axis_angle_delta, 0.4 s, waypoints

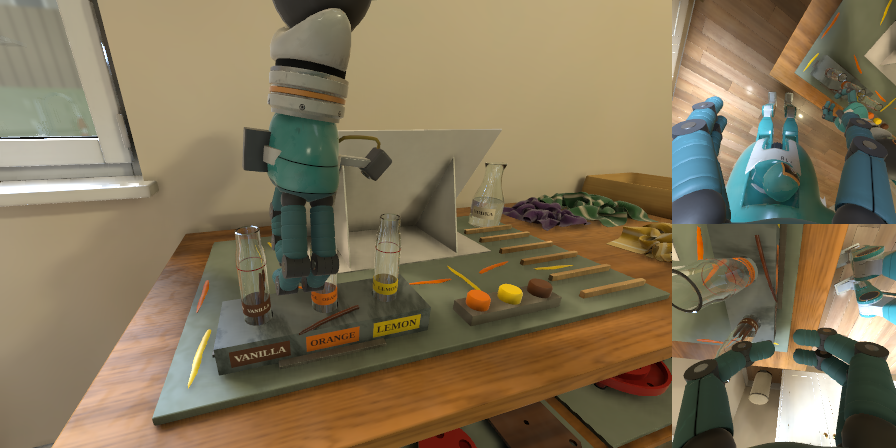R 369 -200 152, 13 10 -99, -92 39 -8, 18, tips 0 -18 129, 12 17 130, -12 17 131. L 439 -21 429, 1 0 -100, 0 -100 0, 126, tips 0 75 145, 12 -74 147, -12 -74 147. Base. Head -46 21. Camera 173 -67 294, 65 -67 -36, -72 -70 0

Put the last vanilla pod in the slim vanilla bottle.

right position: 0.4 -3.5 -5.9; rotation: -0.59 -0.19 0.79 16.7; gripper: 1.7; thumb: 0.0 0.0 0.0; index: 0.0 0.0 0.1; middle: 0.0 0.0 0.0
left position: 0.0 0.0 0.0
head: 0.1 -0.1
